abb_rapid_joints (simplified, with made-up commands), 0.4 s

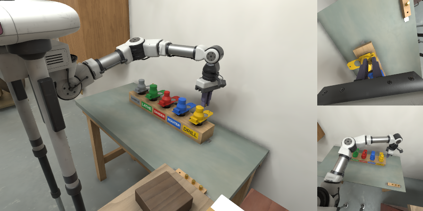R joints 6 106 92 76 73 92 25, 662 -421 219, -1 0 -100, -95 30 1, 12. Torso joints 639. Base. Camera -78 -742 640, 68 54 -49, 64 -77 3
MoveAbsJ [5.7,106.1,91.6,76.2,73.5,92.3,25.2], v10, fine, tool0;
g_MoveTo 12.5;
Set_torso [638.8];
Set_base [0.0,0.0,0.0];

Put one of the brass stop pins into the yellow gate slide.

MoveAbsJ [9.2,101.1,96.0,54.5,77.5,91.5,35.5], v400, fine, tool0;
g_MoveTo 0.4;
Set_base [0.0,0.1,0.0];
